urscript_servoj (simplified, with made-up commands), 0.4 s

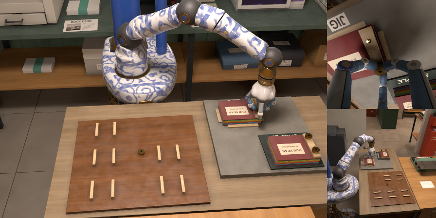R joints -46 51 11 66 -10 64 21, 429 460 61, 0 0 -100, 81 58 0, 17, tips 0 -18 131, 12 4 131, -13 13 132. Torso joints 573. Base. Camera 1400 -70 995, -74 12 -66, 16 99 0
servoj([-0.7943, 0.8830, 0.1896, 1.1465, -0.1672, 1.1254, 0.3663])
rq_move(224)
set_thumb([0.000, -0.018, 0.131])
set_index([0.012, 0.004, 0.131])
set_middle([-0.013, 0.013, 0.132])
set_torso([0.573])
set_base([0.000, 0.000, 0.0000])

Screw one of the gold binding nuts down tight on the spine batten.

servoj([-0.7917, 0.8803, 0.1902, 1.1507, -0.1665, 1.1243, 0.3659])
rq_move(219)
set_thumb([0.000, -0.020, 0.131])
set_index([0.013, 0.005, 0.131])
set_middle([-0.014, 0.013, 0.132])
set_base([0.000, 0.000, -0.0001])
